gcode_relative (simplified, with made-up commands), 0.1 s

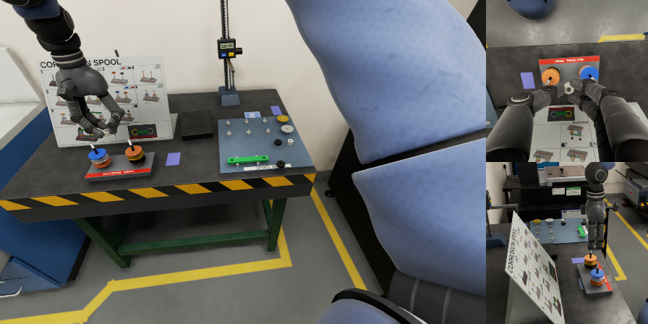R 766 134 165, -1 0 -100, 37 93 -1, 6, tips 0 -15 176, 15 14 178, -15 13 178. Base. Camera 133 -33 530, 67 -27 -69, -38 -93 0

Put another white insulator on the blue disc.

G91 G1 X5.8 Y15.2 Z-0.6 A0.0 B0.0 C2.1 S0.0
